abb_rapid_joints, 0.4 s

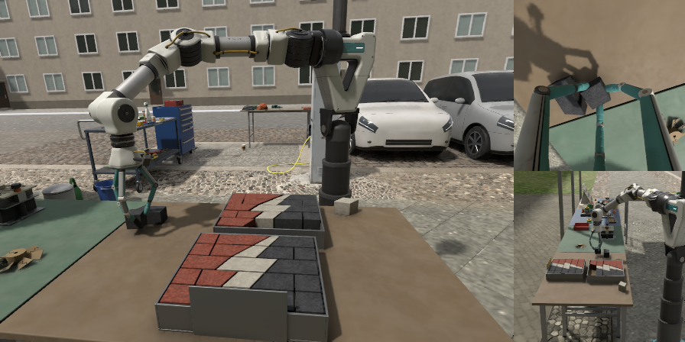R joints 64 100 -108 61 -61 55 -155, 211 -799 63, 0 0 -100, 28 -96 0, 40, tips 0 -30 199, 16 9 199, -26 16 199. Torso joints 473. Base. Camera 1026 -657 404, -92 26 -28, 28 96 -2
MoveAbsJ [64.0,99.8,-108.3,60.7,-60.8,54.8,-155.1], vmax, fine, tool0;
g_MoveTo 39.9;
Set_thumb [0.0,-29.8,198.8];
Set_index [15.9,9.2,198.7];
Set_middle [-26.3,16.3,198.9];
Set_torso [472.9];
Set_base [0.0,0.0,0.0];

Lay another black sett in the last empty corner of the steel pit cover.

MoveAbsJ [62.7,105.3,-95.3,72.8,-72.7,62.2,-141.9], vmax, fine, tool0;
g_MoveTo 25.0;
Set_thumb [0.0,-15.4,195.7];
Set_index [-1.4,-0.5,191.9];
Set_middle [-8.3,3.3,192.9];
Set_base [-0.2,-0.1,0.0];
